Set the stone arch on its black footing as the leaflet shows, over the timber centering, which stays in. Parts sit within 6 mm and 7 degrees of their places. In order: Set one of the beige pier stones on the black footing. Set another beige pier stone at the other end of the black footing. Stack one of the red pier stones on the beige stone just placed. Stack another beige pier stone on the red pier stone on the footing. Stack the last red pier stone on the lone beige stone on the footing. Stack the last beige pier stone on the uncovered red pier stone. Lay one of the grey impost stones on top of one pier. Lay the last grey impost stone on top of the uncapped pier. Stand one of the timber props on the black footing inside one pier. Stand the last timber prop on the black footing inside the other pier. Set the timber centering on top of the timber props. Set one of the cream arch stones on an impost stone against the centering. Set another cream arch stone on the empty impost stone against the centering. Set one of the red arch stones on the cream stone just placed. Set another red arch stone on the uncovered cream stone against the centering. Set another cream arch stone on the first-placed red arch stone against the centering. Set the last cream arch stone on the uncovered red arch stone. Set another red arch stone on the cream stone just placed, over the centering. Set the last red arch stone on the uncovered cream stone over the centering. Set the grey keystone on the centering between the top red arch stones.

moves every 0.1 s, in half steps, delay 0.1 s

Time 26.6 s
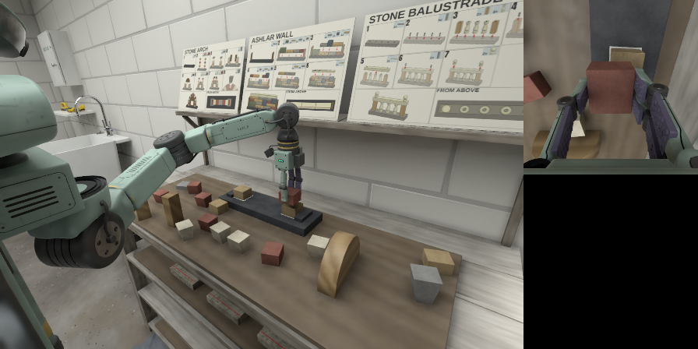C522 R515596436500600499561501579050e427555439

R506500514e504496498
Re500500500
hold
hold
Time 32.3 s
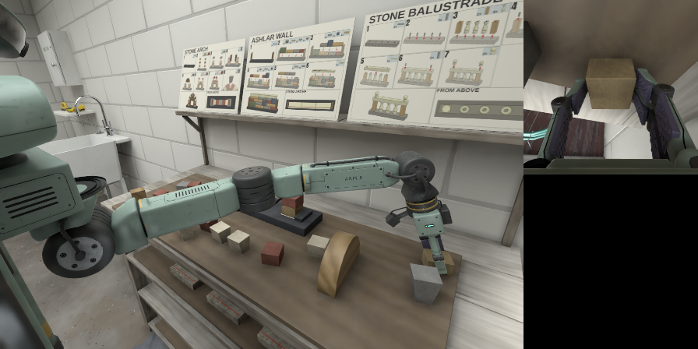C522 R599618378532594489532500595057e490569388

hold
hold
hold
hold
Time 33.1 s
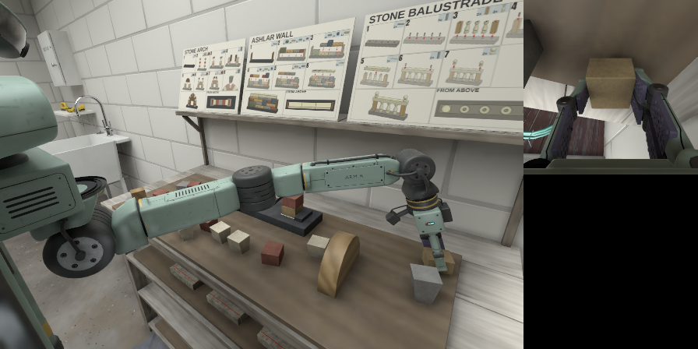C522 R599617378532594489532500595050e490568388

R454446534498506500500e462474568
R432450550498510500500e440474594
R420456560498510500500
R418460560498510502500
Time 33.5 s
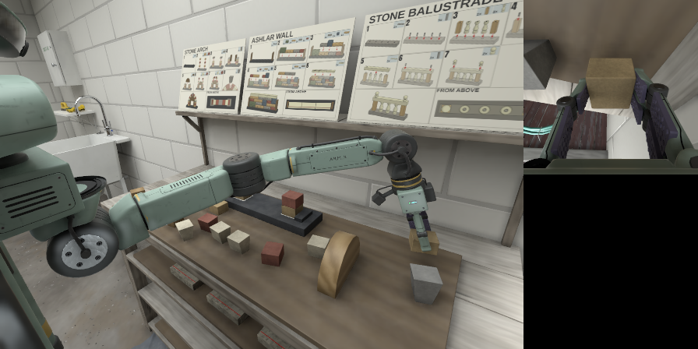C522 R590605385532594488537499593050e481563402

R418462560500510502500
R416464560500512502500e430488566
R416466562498512502500e426488560
R416466562498510502500e424492554
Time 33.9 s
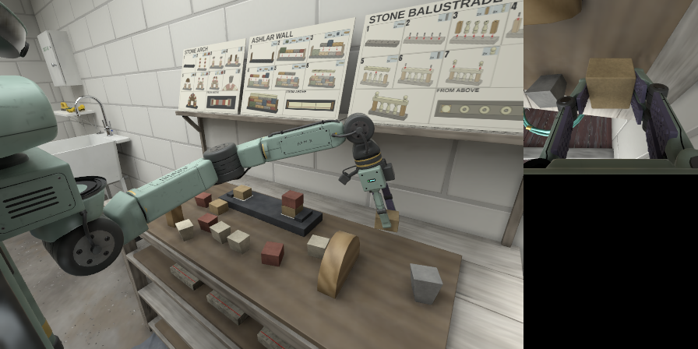C522 R572597398531594486543499590050e466561420

R416468560500510500500e428492548
R416470562500510500500e424496544
R414470564500510502500e426498538
R414472562498512502500e430496532
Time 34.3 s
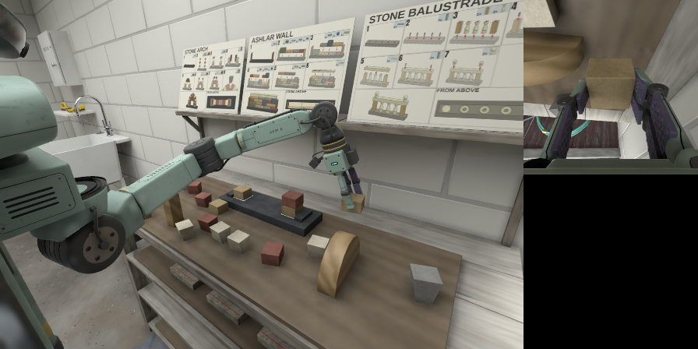C522 R554590412531594483550499587050e449559431

R414474562498512502500e428498528
R416476562500510500500e432500524
R414480564500510500500e430504522
R416488562500510502500e432510518
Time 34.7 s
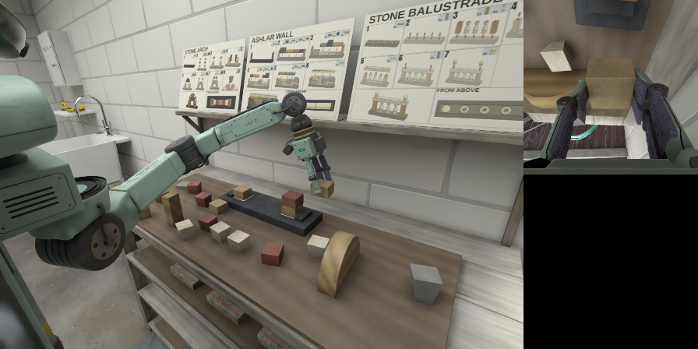C522 R535584426529594481557499582050e433559438

R424498556498510502500e442512514
R436510546498508500500e446512510
R460518530500506500500e462512506
R482518514e486514504
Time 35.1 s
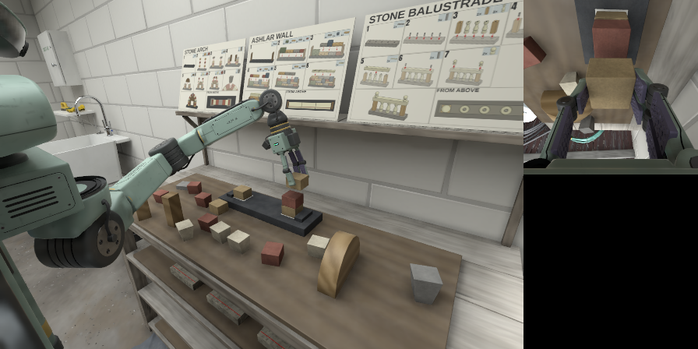C522 R520583437527594479562500579050e419562441

R496510504e498508502
hold
R500500500
hold
hold
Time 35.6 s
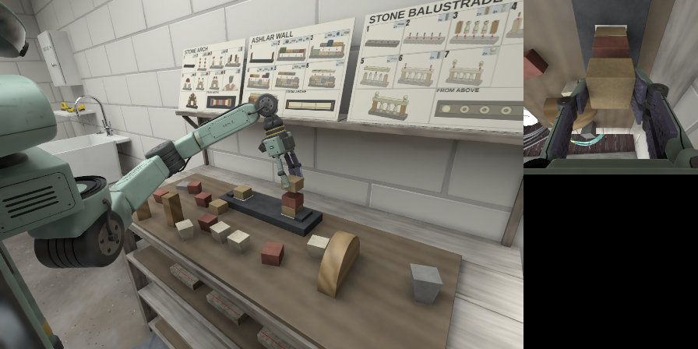C522 R516587440527594478563500578050e417564442

R498504502
R498512502
R498516502
R498516500
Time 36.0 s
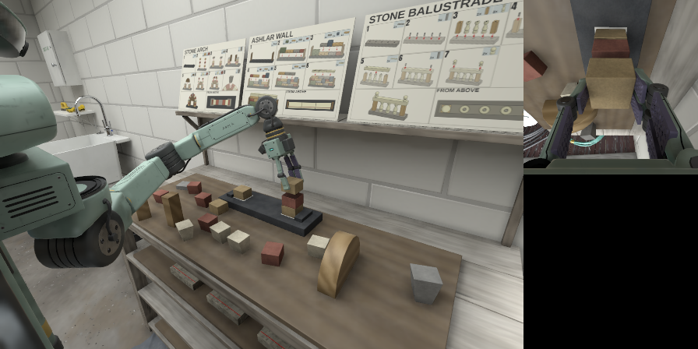C522 R516589440527594478563500578050e417565442

R500514500
R500510500
R500506500
R500504500500500500513
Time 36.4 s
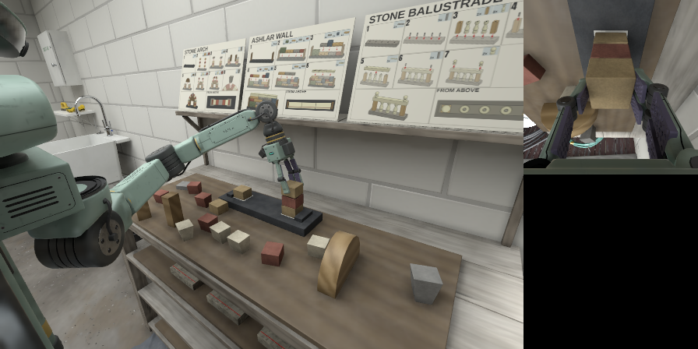C522 R516592440527594478563500578050e416567442

R500502500
hold
hold
hold
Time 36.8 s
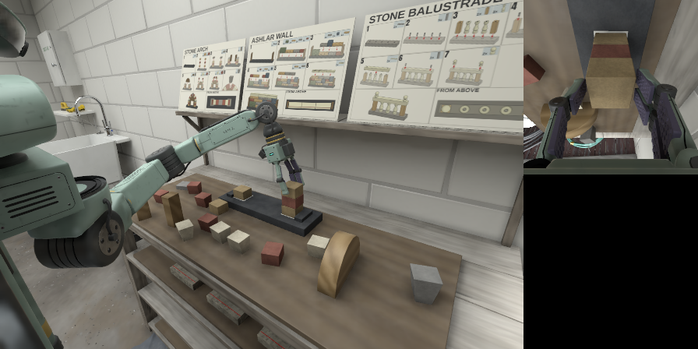C522 R516592440527594478563500578063e416567442

hold
R500498500
R496490502
R494478504500500500514
R486456506500500502500e496468496
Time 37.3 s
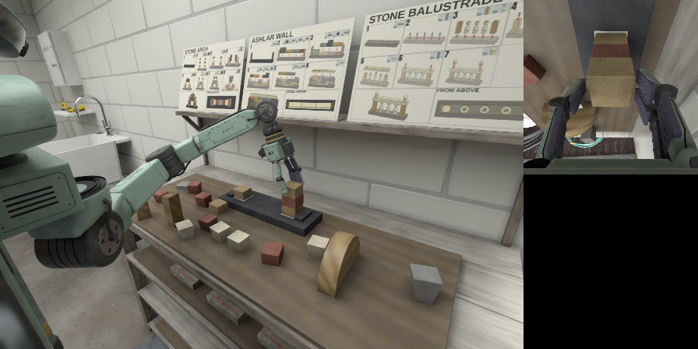C522 R516591441527594478563500578063e416567442

R480440500502498504500
R474448464504490508500
R470468422506484512500
R470500404508482516500e482470496
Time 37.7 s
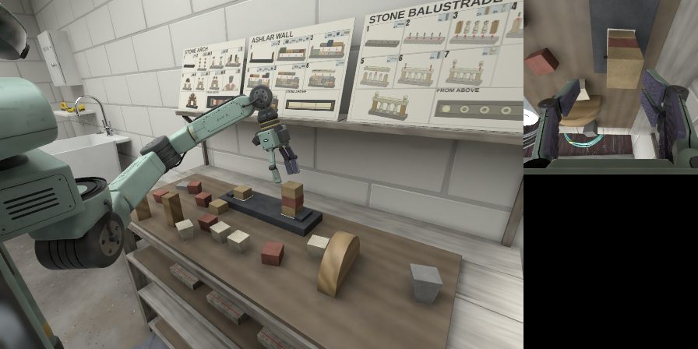C522 R511580436524595482559501581077e415559441

R470524400508482516500e488474496
R472546402506482516500e494486498
R474560406506482516500e506492498
R478570412506482516500e516494498
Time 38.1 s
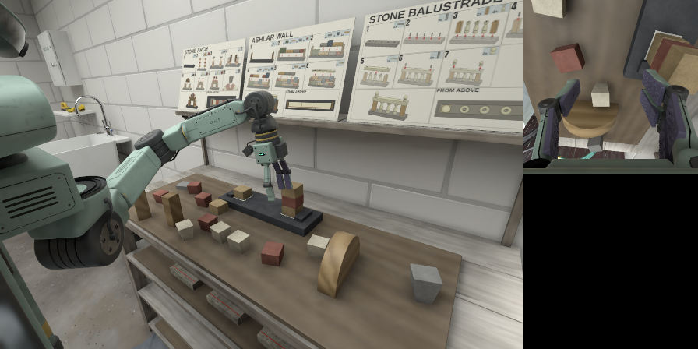C522 R504586414514599491547501588077e412554441

R480574420506482516500e526494496
R482576428506482516500
R482572440506484514500
R488554460504488508500
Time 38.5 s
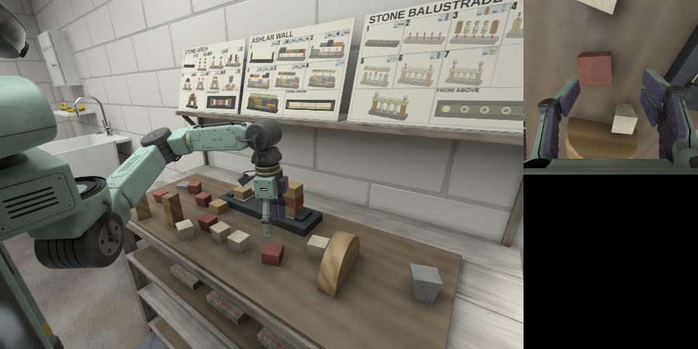C522 R500603397503600498534500594077e417553440

R492534474502494506500
R496516488500498504500
hold
hold
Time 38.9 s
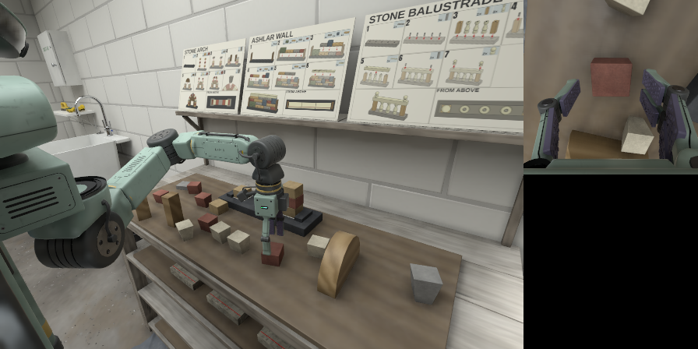C522 R498609392499600500529500596077e422554439

hold
R502508502
R502520502500500500492
R502528500e498510504
R502530500500500498487e498508502
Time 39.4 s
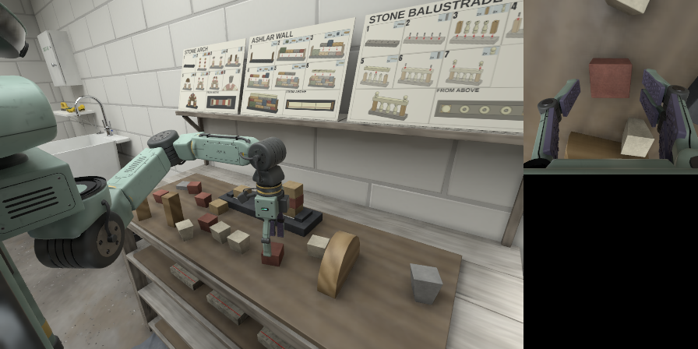C522 R498610393500600500530500596077e422555440

R500522500
R500514500
hold
R500502500
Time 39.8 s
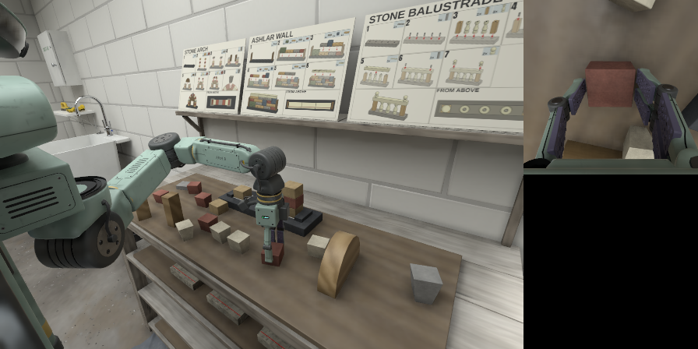C522 R499616393500600500530500596063e422557440

R500500500500500500485
R500500500
hold
hold
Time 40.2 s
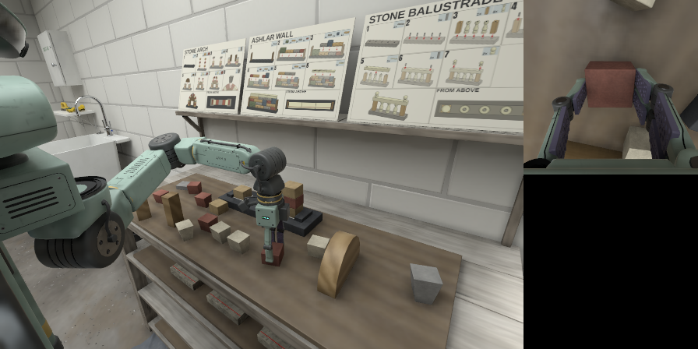C522 R499616393500600500530500596055e422557440

hold
hold
R500498500
R500490500
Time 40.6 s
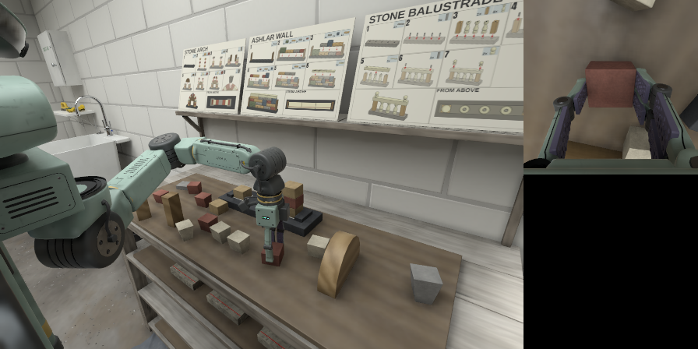C522 R499616393500600500530500596055e422557440

R500478502
R500462514500494500500
R500452530500486500500
R496454558500476500500e470478498
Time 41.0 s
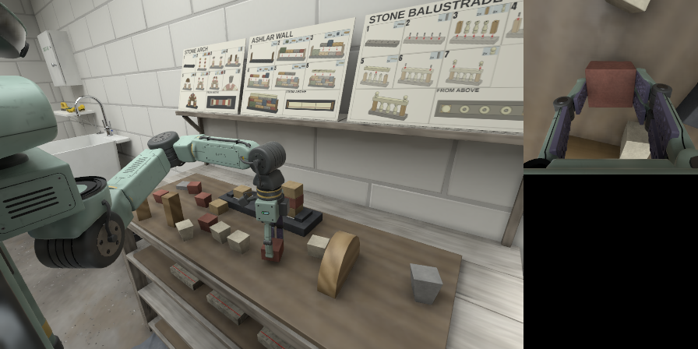C522 R499612394500600500528500596055e421555440

R492460584500468500500e454480500
R486466596500464500500e450484500
R480468598500464500500e450488500
R472470596502464500500e450488498
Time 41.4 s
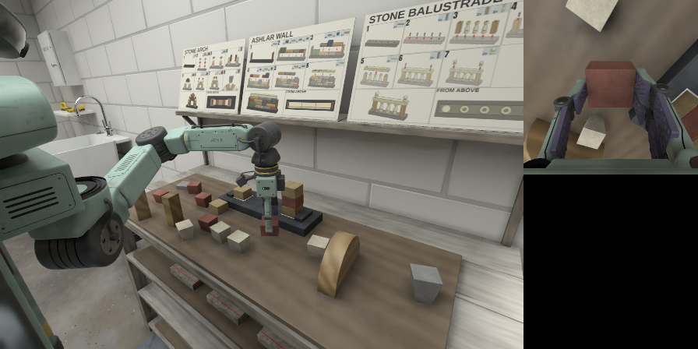C522 R498604408500600500509500600055e412551440

R466472594502464500500e450488496
R460474592500464500500e450490494
R456474590500464500500e452490492
R450476588502462500500e454492492
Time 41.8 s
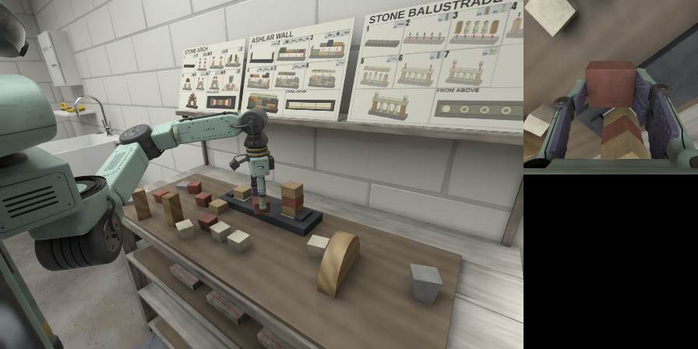C522 R490597432501600499478501597055e401549439

R444476586502462500500e454490490
R440480586500464500500e452488488
R438484584500464502500
R442490586502462502500
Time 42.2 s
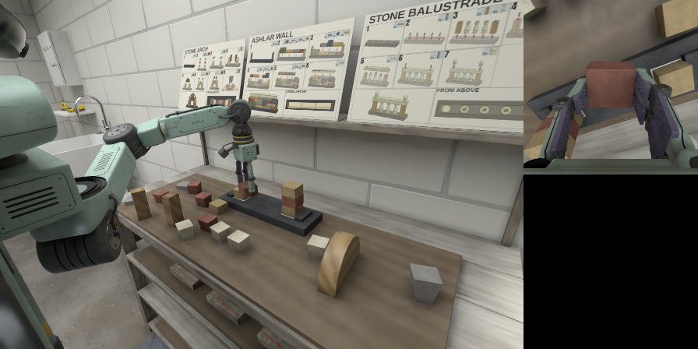C522 R478592451501600499451501587055e390547437

R452498588502464500500
R480510580500468500500e506504502
R504516568500474500500e528502508
R516514548502482500500
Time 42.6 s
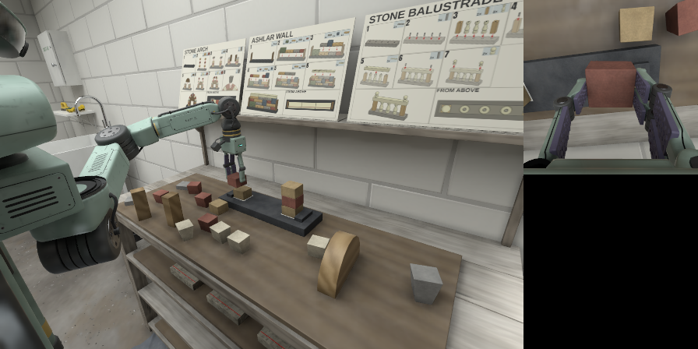C522 R468592470501600499429501571055e386548437

R516510526502488500500
R512504510
hold
R502498498502500500500
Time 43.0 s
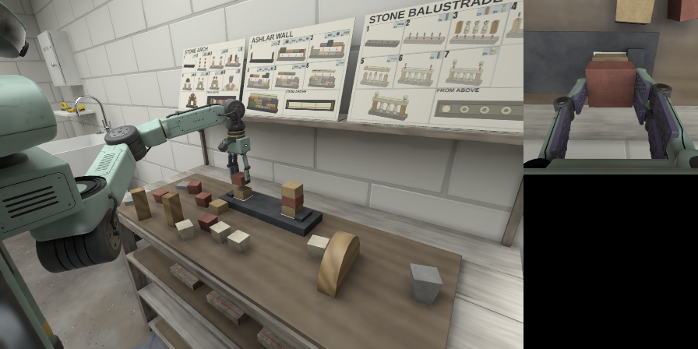C522 R471594478500600499422501563055e391549438

hold
R500498500
R500500500
R500506500498500500500
